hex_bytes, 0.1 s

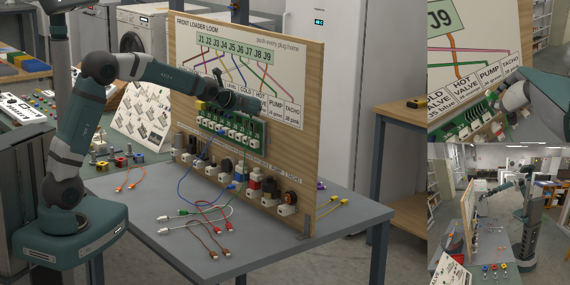R 119 605 2024, 15 58 80, 97 7 -23, 4, tips 16 33 124, 17 60 126, 6 45 63. Base. Camera 995, 0 33 94, 100 1 0

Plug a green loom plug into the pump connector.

8A48197417E881782BFFF800800800800800800800800800800800800
